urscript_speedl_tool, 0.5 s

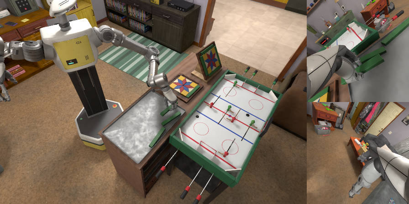R -733 692 650, 0 100 0, 5 0 -100, 104, tips 9 -10 133, 25 112 135, 7 113 135, -11 113 131. L 120 1066 827, -1 100 1, -73 -1 68, 22, tips 15 -31 134, 26 -69 135, 7 -70 136, -11 -45 62. Base. Camera 1129, 0 77 64, 100 0 0

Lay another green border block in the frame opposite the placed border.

speedl(in_tool([0.000, -0.001, 0.000, 0.00, 0.00, 0.00]), a=5) # right
rq_move(0) # right
set_thumb([0.000, 0.000, 0.000]) # right
set_index([0.000, 0.000, 0.000]) # right
set_middle([0.000, 0.000, 0.000]) # right
set_ring([0.000, 0.000, 0.000]) # right
speedl(in_tool([-0.177, 0.116, -0.063, -0.22, 0.00, 0.14]), a=5) # left
rq_move(238) # left
set_thumb([0.000, 0.000, 0.000]) # left
set_index([0.000, 0.000, 0.000]) # left
set_middle([0.000, 0.000, 0.000]) # left
set_ring([0.000, 0.000, 0.000]) # left
set_base([0.000, 0.000, 0.000])
